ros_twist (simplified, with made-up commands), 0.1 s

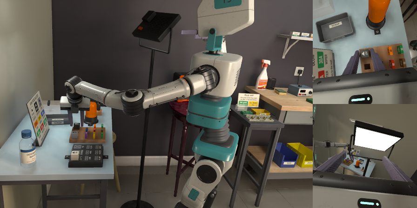R 294 -346 505, 58 81 -7, 81 -58 8, 128. L 621 331 49, 24 -38 -89, -84 -54 0, 39. Base. Camera -163 1311 597, 34 -89 -32, -92 -39 10

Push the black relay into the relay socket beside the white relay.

right_twist: {linear: {x: 0.000, y: 0.000, z: 0.000}, angular: {x: 0.00, y: 0.00, z: 0.00}}
right_gripper: {position: 0.128}
left_twist: {linear: {x: 0.001, y: -0.001, z: -0.029}, angular: {x: 0.00, y: 0.00, z: 0.00}}
left_gripper: {position: 0.039}
cmd_vel: {linear: {x: 0.000, y: 0.000}, angular: {z: 0.00}}
